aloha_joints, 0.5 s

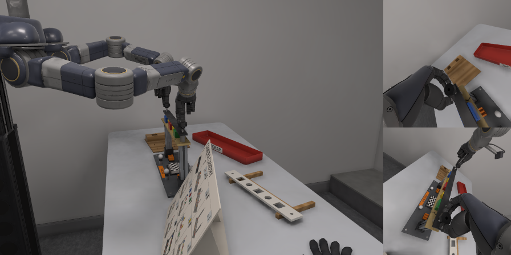R joints 33 82 -84 69 109 -69 -54, 550 -87 1036, 0 -1 -100, 9 100 -1, 26, tips 15 26 124, 24 66 125, 6 68 125, -10 43 56, -22 42 51. L joints 29 96 -104 76 72 -104 132, 547 263 1037, 0 0 -100, -5 -100 0, 27, tips 15 -27 124, 23 -70 125, 6 -68 126, -10 -43 56, -22 -42 51. Torso joints 651. Base. Camera 333 -1144 1340, 22 93 -29, 97 -24 -2
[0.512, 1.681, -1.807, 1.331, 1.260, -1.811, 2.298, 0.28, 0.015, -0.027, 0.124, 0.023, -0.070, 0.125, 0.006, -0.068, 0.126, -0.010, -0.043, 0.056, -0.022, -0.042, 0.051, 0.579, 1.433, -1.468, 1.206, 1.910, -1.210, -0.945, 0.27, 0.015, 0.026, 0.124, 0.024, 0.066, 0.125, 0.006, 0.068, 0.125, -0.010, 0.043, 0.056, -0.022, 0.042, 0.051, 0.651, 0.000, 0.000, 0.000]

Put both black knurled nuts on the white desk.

[0.574, 1.707, -1.808, 1.518, 1.247, -1.785, 2.301, 0.12, 0.016, -0.043, 0.119, 0.023, -0.061, 0.123, 0.006, -0.060, 0.123, -0.011, -0.042, 0.056, -0.021, -0.041, 0.051, 0.654, 1.446, -1.515, 1.404, 1.837, -1.092, -0.707, 0.12, 0.015, 0.042, 0.120, 0.023, 0.060, 0.123, 0.006, 0.060, 0.122, -0.010, 0.042, 0.056, -0.021, 0.042, 0.051, 0.659, 0.000, 0.000, 0.000]
